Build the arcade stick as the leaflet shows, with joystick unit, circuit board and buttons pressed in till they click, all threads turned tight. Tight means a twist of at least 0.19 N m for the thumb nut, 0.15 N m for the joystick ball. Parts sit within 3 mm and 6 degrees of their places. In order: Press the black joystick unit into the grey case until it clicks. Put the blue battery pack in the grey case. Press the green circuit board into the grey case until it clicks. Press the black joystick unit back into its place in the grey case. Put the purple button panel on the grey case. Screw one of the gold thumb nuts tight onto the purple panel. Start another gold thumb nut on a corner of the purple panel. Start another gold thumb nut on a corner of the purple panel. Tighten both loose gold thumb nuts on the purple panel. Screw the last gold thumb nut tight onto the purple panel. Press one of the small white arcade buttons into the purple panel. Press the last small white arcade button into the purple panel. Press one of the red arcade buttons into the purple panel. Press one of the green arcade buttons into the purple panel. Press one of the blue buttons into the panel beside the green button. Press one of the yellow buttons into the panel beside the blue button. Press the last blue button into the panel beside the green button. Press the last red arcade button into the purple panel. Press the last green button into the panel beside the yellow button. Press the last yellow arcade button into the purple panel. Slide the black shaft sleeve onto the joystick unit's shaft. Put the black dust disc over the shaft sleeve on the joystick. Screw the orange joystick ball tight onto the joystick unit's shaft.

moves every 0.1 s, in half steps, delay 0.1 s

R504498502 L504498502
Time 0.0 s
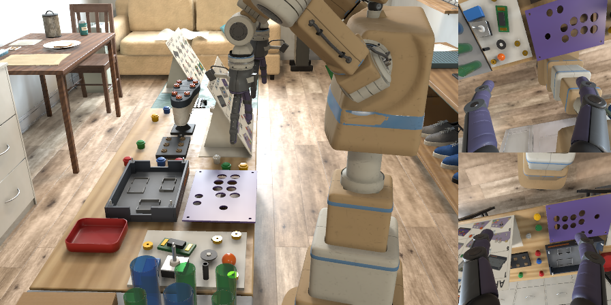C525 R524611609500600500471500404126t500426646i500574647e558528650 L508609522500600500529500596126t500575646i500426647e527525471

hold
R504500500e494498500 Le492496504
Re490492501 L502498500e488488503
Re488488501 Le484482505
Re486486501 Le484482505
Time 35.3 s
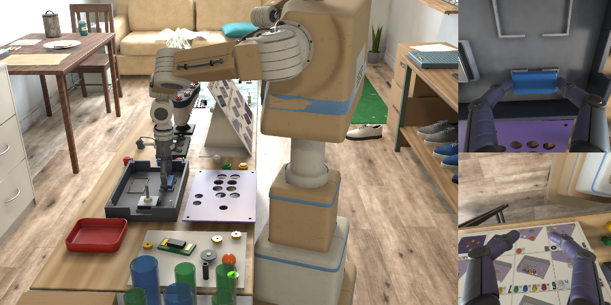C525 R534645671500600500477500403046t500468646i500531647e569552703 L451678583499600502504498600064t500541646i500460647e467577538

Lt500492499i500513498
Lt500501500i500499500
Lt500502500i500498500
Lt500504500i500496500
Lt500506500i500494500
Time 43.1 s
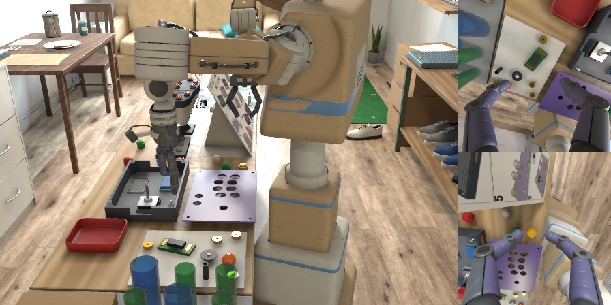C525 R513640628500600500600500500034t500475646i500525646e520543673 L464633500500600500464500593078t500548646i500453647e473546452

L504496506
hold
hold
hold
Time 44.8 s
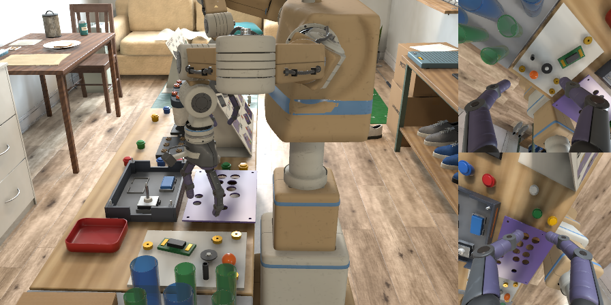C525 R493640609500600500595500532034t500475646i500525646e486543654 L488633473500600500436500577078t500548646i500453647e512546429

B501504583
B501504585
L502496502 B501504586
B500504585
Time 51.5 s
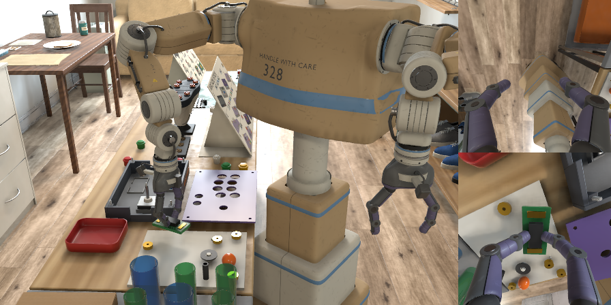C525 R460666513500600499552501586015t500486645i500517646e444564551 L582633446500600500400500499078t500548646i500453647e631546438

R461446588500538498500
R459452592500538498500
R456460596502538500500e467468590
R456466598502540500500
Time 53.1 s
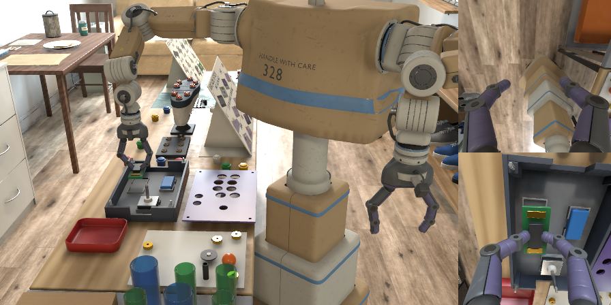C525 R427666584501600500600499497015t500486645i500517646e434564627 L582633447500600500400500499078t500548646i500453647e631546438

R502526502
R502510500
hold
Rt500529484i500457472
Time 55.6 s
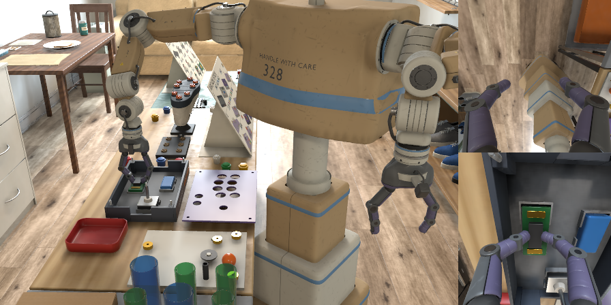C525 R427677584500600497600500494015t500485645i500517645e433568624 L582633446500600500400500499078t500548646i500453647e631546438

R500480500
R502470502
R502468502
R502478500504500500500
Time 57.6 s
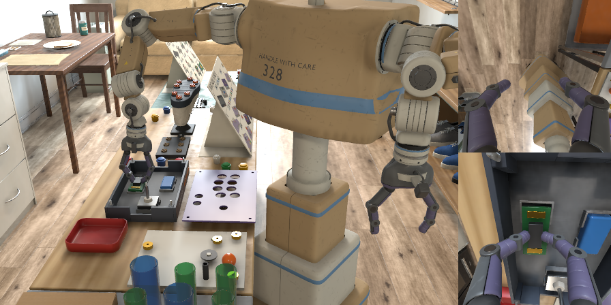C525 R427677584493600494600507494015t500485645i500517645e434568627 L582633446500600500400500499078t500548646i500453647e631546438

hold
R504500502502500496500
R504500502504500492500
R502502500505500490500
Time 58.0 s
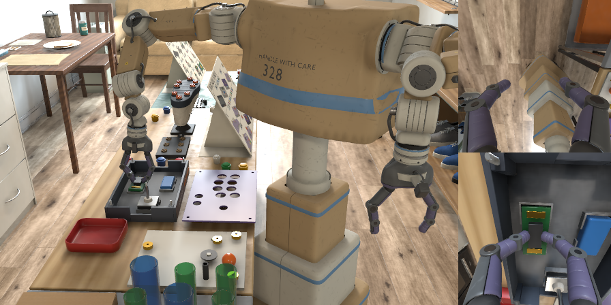C525 R427677584494600495600506494015t500485645i500516645e434568627 L582633447500600500400500499078t500548646i500453647e631546438

R502504500504500492500
R502504498502500494500
R500504498502500494500
hold
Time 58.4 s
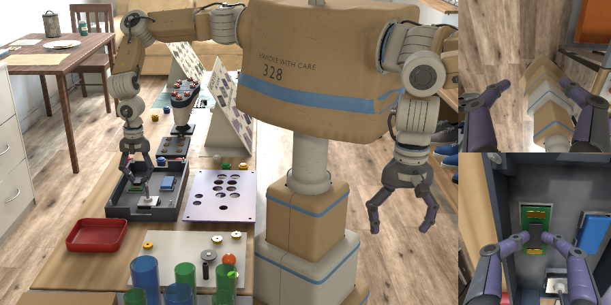C525 R427677584499600497600500494015t500485645i500517645e433568624 L582633446500600500400500499078t500548646i500453647e631546438

hold
hold
R502492500
R502480500
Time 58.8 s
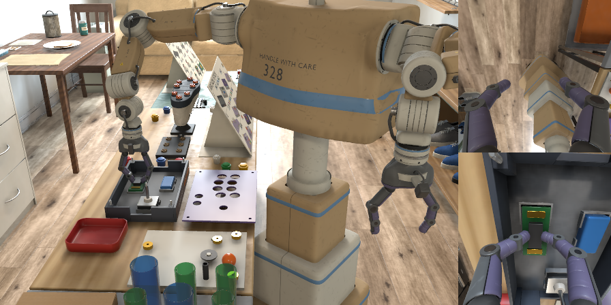C525 R427677584500600498600500494015t500485645i500517645e433568624 L582633446500600500400500499078t500548646i500453647e631546438

R502470500
R502468500
R502478500502500500500
R502490500504500502500
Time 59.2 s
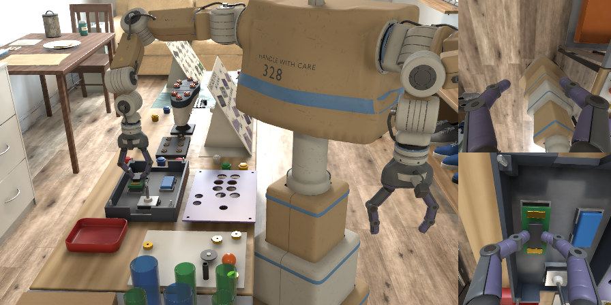C525 R427673584501600498600499494015t500485645i500517645e434567626 L582633446500600500400500499078t500548646i500453647e631546438

hold
R502498500
hold
hold
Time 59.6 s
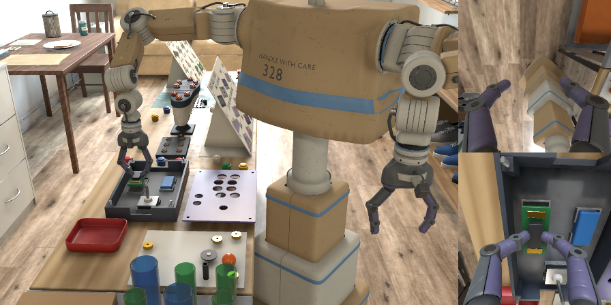C525 R427672583500600500600500494015t500485645i500517645e433566625 L582633446500600500400500499078t500548646i500453647e631546438

hold
hold
R502498500
hold
R502496500
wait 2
R504510502494500508500
R504522502489500513500
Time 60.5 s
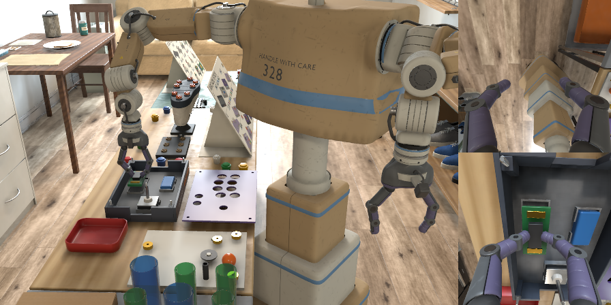C525 R427672583498600498600502494015t500485645i500517645e433567626 L582633446500600500400500499078t500548646i500453647e631546438

R504522504491500510500
R502512502
R500506500
R502504500
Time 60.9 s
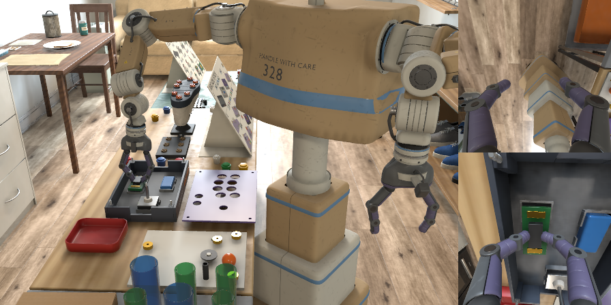C525 R427676583494600495600506494015t500485645i500517645e434568627 L582633447500600500400500499078t500548646i500453647e631546438

R506500502
R506498504
R506498504
R506498504
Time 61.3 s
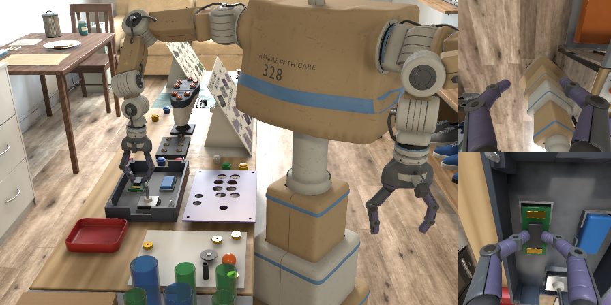C525 R427677584494600494600506494015t500485645i500516645e434568627 L582633446500600500400500499078t500548646i500453647e631546438

R506500504502500498500
R504502502502500494500
R502502500505500490500
R502504500505500490500
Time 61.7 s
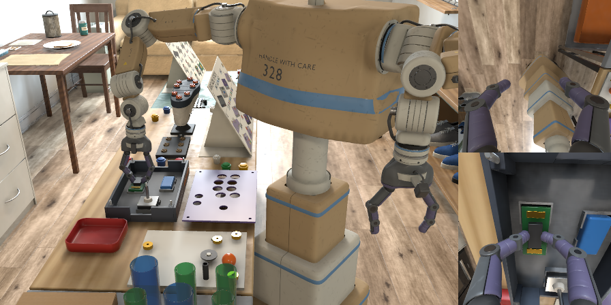C525 R427677584496600495600504494015t500485645i500516645e434568627 L582633446500600500400500499078t500548646i500453647e631546438

R502504500502500492500
R502504498502500494500
hold
R502504500
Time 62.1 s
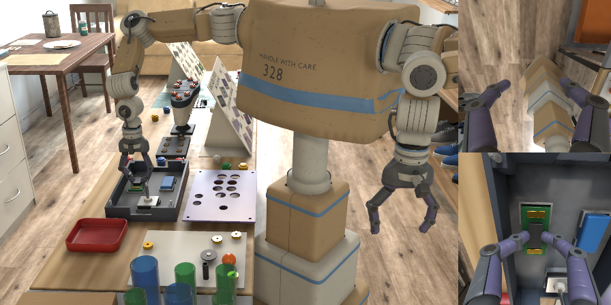C525 R427677584500600498600499494015t500485645i500516645e433568624 L582633446500600500400500499078t500548646i500453647e631546438

hold
hold
R502492500
R502480500
R502470500
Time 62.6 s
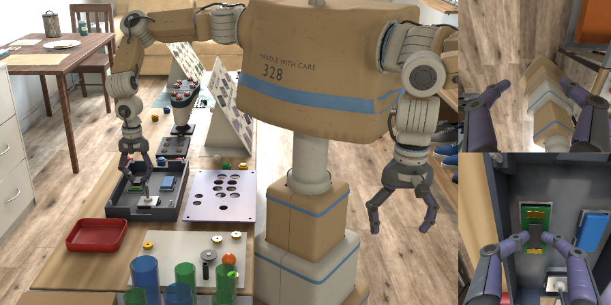C525 R427676584501600498600499494015t500485645i500516645e433568625 L582633446500600500400500499078t500548646i500453647e631546438

R504468500
R502478498502500500500
R502490496504498502500
R500496496504498502500
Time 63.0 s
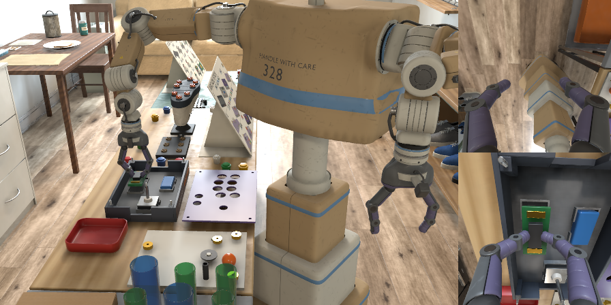C525 R427672583501600498600499494015t500485645i500516645e434567626 L582633447500600500400500499078t500548646i500453647e631546438

hold
hold
hold
R504512504494502508500
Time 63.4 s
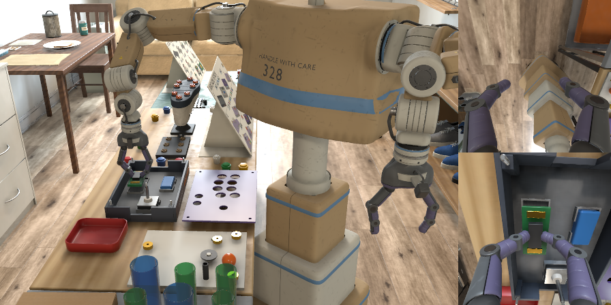C525 R427672583500600500600500495015t500485645i500516645e433567624 L582633446500600500400500499078t500548646i500453647e631546438

R504524508489502513500
R504522508491500512500
R502512504
R502506500
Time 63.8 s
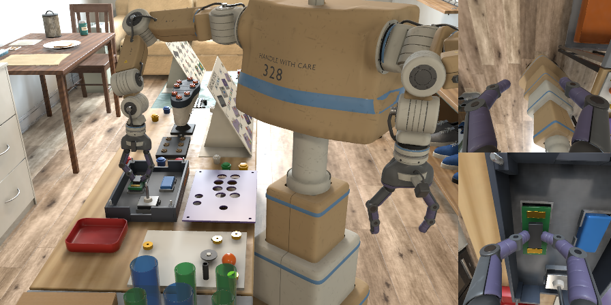C525 R427676584493600495600506494015t500485645i500516645e434568627 L582633447500600500400500499078t500548646i500453647e631546438

R502504500
R504502502
R506502504
R508502506
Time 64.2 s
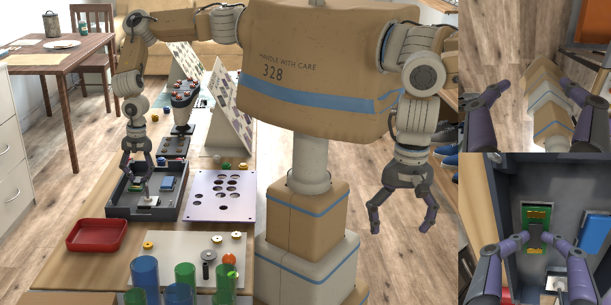C525 R427677584493600495600506494015t500485645i500516645e434568627 L582633446500600500400500499078t500548646i500453647e631546438

hold
R504500504502500496500
R504502504502500492500
R502504502505500490500
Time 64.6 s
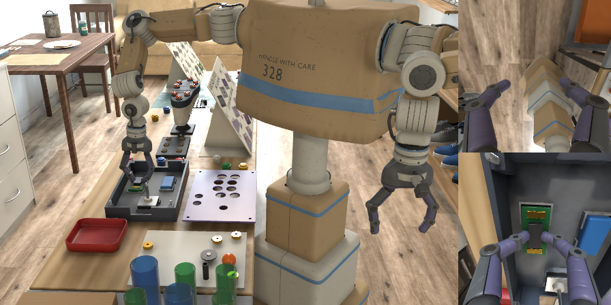C525 R427677584495600495600505494015t500485645i500516645e434568627 L582633446500600500400500499078t500548646i500453647e631546438

R502504502504500492500
R502504500504500494500
R502504500502500494500
hold
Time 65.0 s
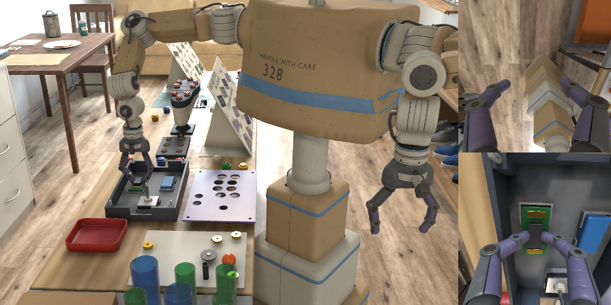C525 R427677584500600497600500494015t500485645i500516645e433569624 L582633446500600500400500499078t500548646i500453647e631546438

hold
R502492502
R502480502
R502470500
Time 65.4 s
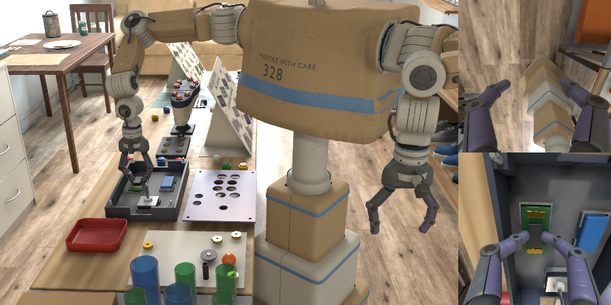C525 R427676584501600497600499494015t500485645i500516645e433568625 L582633446500600500400500499078t500548646i500453647e631546438

R502468498
R502478498504500500500
R500490496506500502500
R500496496
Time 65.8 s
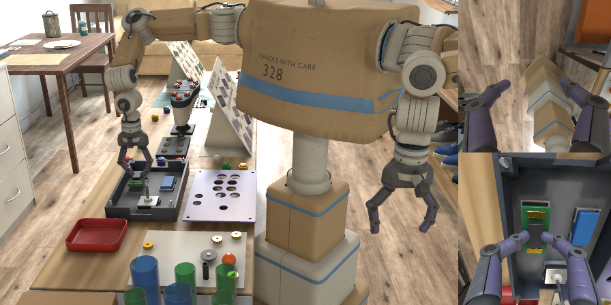C525 R427672584501600499600499494015t500485645i500516645e434567626 L582633447500600500400500499078t500548646i500453647e631546438

hold
hold
hold
R506510504493500510500
R508522508489500517500
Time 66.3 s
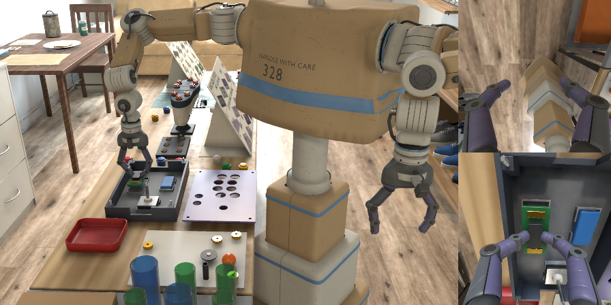C525 R427672583499600499600501494015t500485645i500516645e434567626 L582633446500600500400500499078t500548646i500453647e631546438

R508520508491500514500
R506510504496500506500
R504506500
R502504500
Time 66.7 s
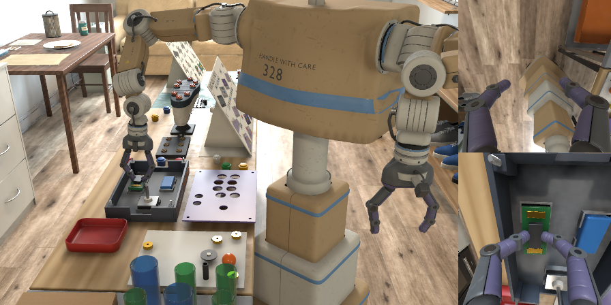C525 R428676584492600495599508494015t500485645i500516645e435568628 L582633447500600500400500499078t500548646i500453647e631546438

R502502502
R504502504
R506502506
R506502506
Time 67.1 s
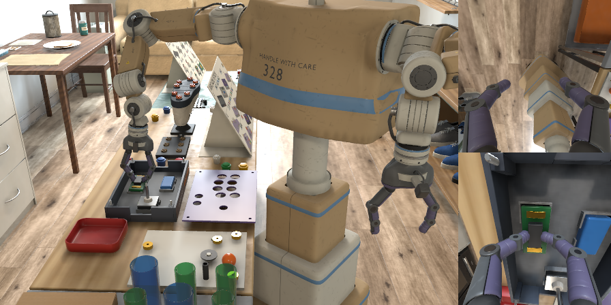C525 R428676584491599494599508494015t500485645i500516645e435568628 L582633446500600500400500499078t500548646i500453647e631546438

R504504506500500496500
R502504504502500494500
R500506502504500492500
R500508502504500492500
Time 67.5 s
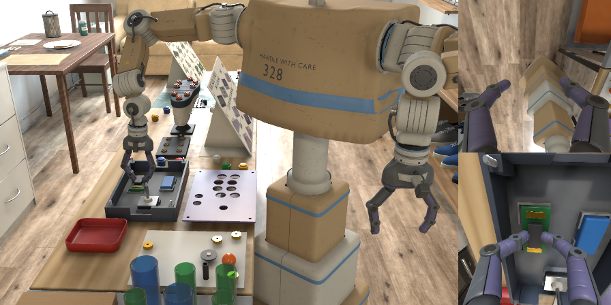C525 R428676584494600495600506494015t500484645i500516645e435568628 L582633446500600500400500499078t500548646i500453647e631546438

R500506500504500494500
R498506500502500496500
Ri500460475
hold
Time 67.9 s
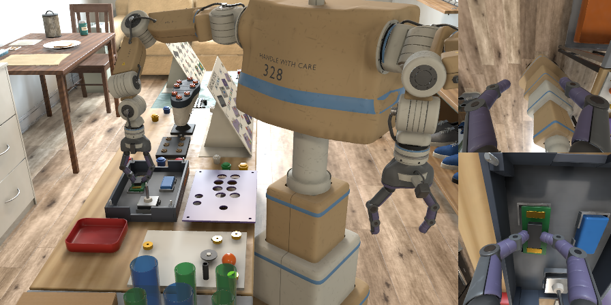C525 R428677584499600498600501494015t500484646i500515644e433569625 L582633446500600500400500499078t500548646i500453647e631546438

hold
R502490502
R502480502
R500472502
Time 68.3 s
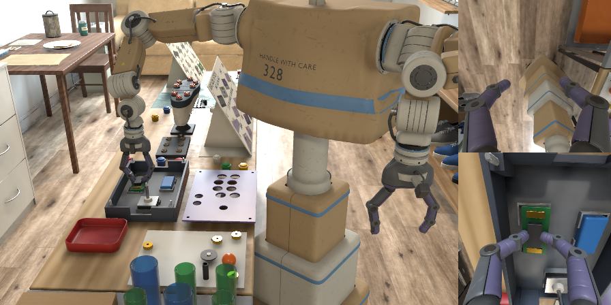C525 R428676584499600498600501494015t500484646i500515644e434568626 L582633446500600500400500499078t500548646i500453647e631546438

R502470502
R502478498502498498500e495488490
R502490498506498496500e491494481
Re493500484
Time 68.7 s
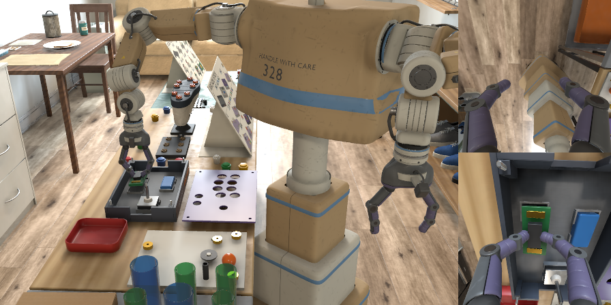C525 R428672584499600498600501495015t500484646i500515644e434567627 L582633447500600500400500499078t500548646i500453647e631546438

Rt500531482
hold
hold
R502502502495500510500
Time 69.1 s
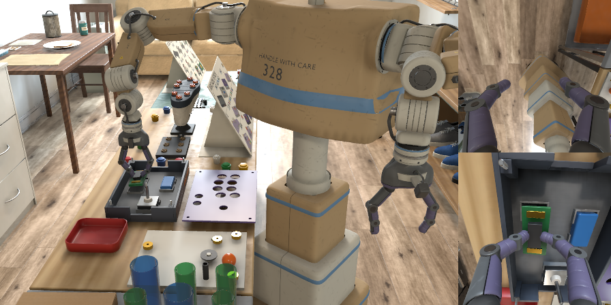C525 R428672584500600500600500495015t500484646i500515644e433567625 L582633446500600500400500499078t500548646i500453647e631546438

R502508502493502518500
R504512502493502520500
R502512502493502520500
R502512502493500512500
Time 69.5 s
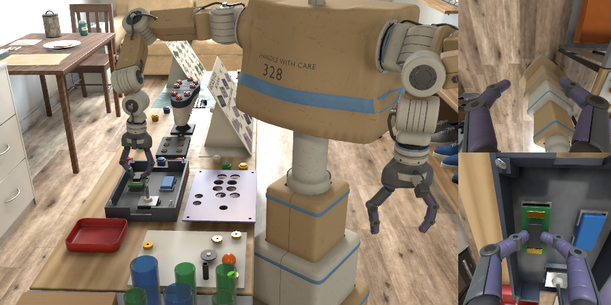C525 R427674584491600497599509494015t500484646i500516645e434567628 L582633447500600500400500499078t500548646i500453647e631546438

R502510502
R502506500
R502502500500500502500
R504500502
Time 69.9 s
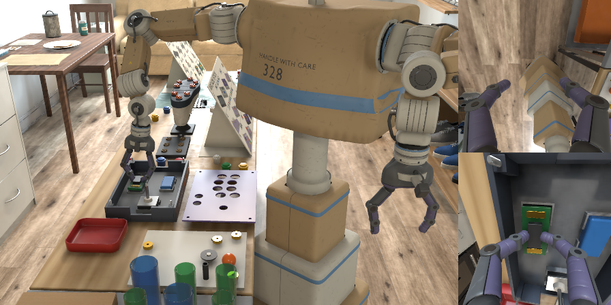C525 R427676584486599494599514494015t500484646i500516645e435569628 L582633446500600500400500499078t500548646i500453647e631546438

R506500504
R506498506
R504498504
R502500502500500496500
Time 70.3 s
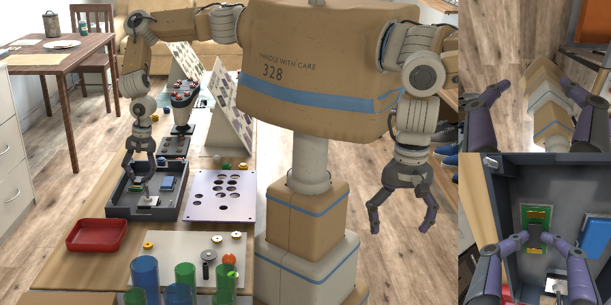C525 R428677585485599494599515494015t500484646i500516645e435569629 L582633446500600500400500499078t500548646i500453647e631546438

R502502500502500492500
R500502500505500490500
R500502500504500492500
R500500500504500494500
